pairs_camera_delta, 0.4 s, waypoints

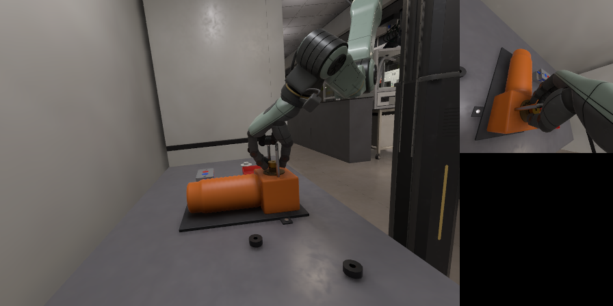R 111 22 537, 25 84 47, -89 1 46, 24, tips 20 33 148, 30 76 150, 9 77 150, -13 49 79. Camera 260, -10 -98 -19

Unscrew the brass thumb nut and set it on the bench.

position x=+3 y=+0 z=+1 rotation rx=-3.4 ry=-35.5 rz=-6.9 grip=-20 thumb thumb_x=+1 thumb_y=+26 thumb_z=-8 index index_x=-1 index_y=-11 index_z=-5 middle middle_x=-1 middle_y=-12 middle_z=-5 ring ring_x=+0 ring_y=+0 ring_z=-4
